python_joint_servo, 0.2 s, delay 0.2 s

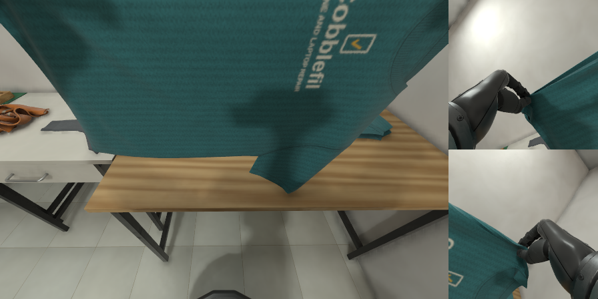R joints 112 54 -27 118 52 -95 39, 445 -293 527, 82 0 -57, 57 0 82, 1, tips 13 35 125, 21 51 126, 4 52 126, -13 47 122, -28 48 109. L joints 148 69 -76 118 64 -74 51, 449 293 527, 82 0 -58, -58 0 -82, 0, tips 20 -39 124, 22 -54 127, 8 -51 126, -13 -47 122, -28 -48 110. Torso joints 179. Base. Head 0 35. Camera 164 0 463, 71 0 -70, 0 -100 0
right.servo_j([1.950, 0.948, -0.476, 2.068, 0.914, -1.662, 0.677])
right.gripper.move(0.001)
right.move_thumb(0.013, 0.035, 0.125)
right.move_index(0.021, 0.051, 0.126)
right.move_middle(0.004, 0.052, 0.126)
right.move_ring(-0.013, 0.047, 0.122)
right.move_little(-0.028, 0.048, 0.109)
left.servo_j([2.588, 1.200, -1.322, 2.062, 1.112, -1.297, 0.892])
left.gripper.move(0.000)
left.move_thumb(0.020, -0.039, 0.124)
left.move_index(0.022, -0.054, 0.127)
left.move_middle(0.008, -0.051, 0.126)
left.move_ring(-0.013, -0.047, 0.122)
left.move_little(-0.028, -0.048, 0.110)
torso.move(0.179)
base.move(0.000, 0.000, 0.000)
head.move(-0.001, 0.611)

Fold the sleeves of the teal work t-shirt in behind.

right.servo_j([1.903, 0.922, -0.511, 2.001, 0.907, -1.638, 0.649])
right.gripper.move(0.000)
right.move_thumb(0.018, 0.064, 0.114)
right.move_index(0.020, 0.036, 0.119)
right.move_middle(0.004, 0.042, 0.122)
right.move_ring(-0.012, 0.047, 0.122)
left.servo_j([2.533, 1.166, -1.347, 2.008, 1.113, -1.289, 0.877])
left.move_thumb(0.019, -0.068, 0.110)
left.move_index(0.019, -0.034, 0.118)
left.move_middle(0.005, -0.042, 0.121)
left.move_ring(-0.012, -0.048, 0.122)
left.move_little(-0.028, -0.049, 0.110)
base.move(0.000, 0.000, -0.001)
head.move(-0.003, 0.612)
